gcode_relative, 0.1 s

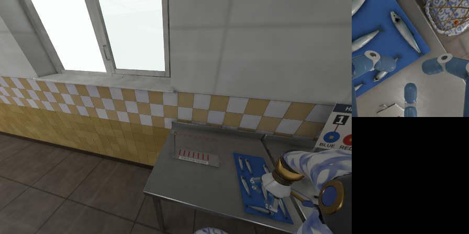R 361 -144 999, 0 0 -100, -41 91 0, 37, tips 0 -29 133, 22 13 131, -22 13 131. Base. Camera 26 173 1578, 81 21 -54, 25 -97 0

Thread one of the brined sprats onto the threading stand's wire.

G91 G1 X-0.9 Y-0.6 Z-13.9 A-0.5 B0.1 C1.4 S42.4
M100 (thumb) 0.0 3.0 0.5
